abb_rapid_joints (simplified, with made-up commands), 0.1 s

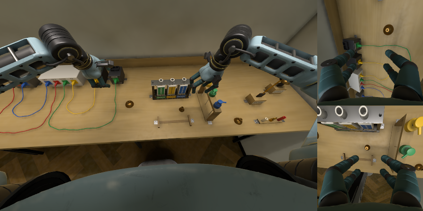R joints 88 65 -80 118 -88 89 -38, 439 -221 223, 10 11 -99, 4 -99 -10, 48, tips 19 -32 131, 19 32 131, -19 32 131, -19 -31 131. L joints 93 61 -85 117 -106 82 -124, 513 221 250, 43 -1 -90, -90 1 -43, 66, tips 19 41 131, 19 -42 131, -19 -42 131, -19 41 131. Torso joints 734. Base. Camera 122 -5 599, 53 -4 -85, -7 -100 0
T_ROB_R: MoveAbsJ [87.8,64.6,-80.3,118.5,-88.4,88.6,-38.3], v10, fine, tool0;
T_ROB_R: g_MoveTo 47.8;
T_ROB_R: Set_thumb [18.6,-32.3,130.9];
T_ROB_R: Set_index [18.6,31.7,130.8];
T_ROB_R: Set_middle [-18.6,31.7,130.9];
T_ROB_R: Set_ring [-18.6,-31.5,130.6];
T_ROB_L: MoveAbsJ [93.5,60.9,-85.0,117.4,-105.6,81.7,-123.7], v10, fine, tool0;
T_ROB_L: g_MoveTo 66.3;
T_ROB_L: Set_thumb [18.8,40.9,131.2];
T_ROB_L: Set_index [18.6,-41.6,131.1];
T_ROB_L: Set_middle [-18.6,-41.5,131.2];
T_ROB_L: Set_ring [-18.6,40.9,131.0];
Set_torso [733.9];
Set_base [0.0,0.0,0.0];

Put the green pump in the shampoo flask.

T_ROB_R: MoveAbsJ [87.8,67.4,-81.9,112.2,-88.8,90.7,-28.3], v300, fine, tool0;
T_ROB_R: g_MoveTo 48.0;
T_ROB_R: Set_thumb [18.6,-32.5,130.9];
T_ROB_R: Set_index [18.6,32.0,130.9];
T_ROB_R: Set_middle [-18.6,32.0,131.0];
T_ROB_R: Set_ring [-18.6,-31.8,130.7];
T_ROB_L: g_MoveTo 65.9;
T_ROB_L: Set_thumb [18.8,41.7,131.5];
T_ROB_L: Set_middle [-18.6,-41.1,131.2];
T_ROB_L: Set_ring [-18.6,41.0,131.1];
Set_base [0.2,-0.2,0.0];
